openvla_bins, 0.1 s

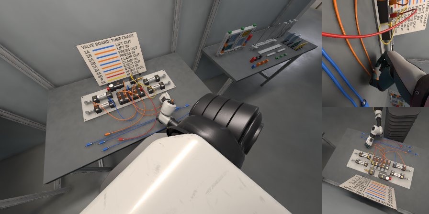R 57 -44 819, 47 5 88, -65 -66 38, 9, tips 18 30 106, 18 65 107, 6 43 74, -10 40 66, -21 39 59. Base. Head -45 60. Camera 695, 0 -50 -87

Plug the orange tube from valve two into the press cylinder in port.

127 128 130 128 128 128 25 128 128 128 128 128 128 128 128 128 128 128 128 128 128 128 128 128 128 128 128
